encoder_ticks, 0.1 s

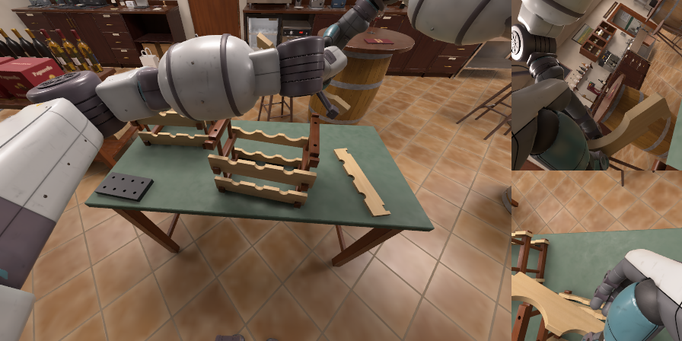R joints 129 39 -94 73 124 -80 61, 808 -105 383, -55 64 -54, 70 -1 -72, 35, tips 21 29 153, 30 84 154, 6 85 155. L joints 110 26 -79 116 20 -70 47, 758 -134 354, 66 0 -75, -58 64 -51, 8, tips 22 -42 153, 29 -70 155, 5 -70 155. Torso joints 442. Base. Head 5 50. Camera 211 7 592, 64 5 -77, 8 -100 0
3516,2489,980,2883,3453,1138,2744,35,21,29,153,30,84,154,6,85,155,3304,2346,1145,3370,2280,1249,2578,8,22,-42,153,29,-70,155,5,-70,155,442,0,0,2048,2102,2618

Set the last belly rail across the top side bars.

3526,2478,973,2838,3467,1116,2715,46,21,24,153,30,91,154,6,91,155,3303,2346,1145,3370,2280,1249,2578,0,25,-70,143,29,-53,147,6,-61,151,442,0,0,2048,2102,2617
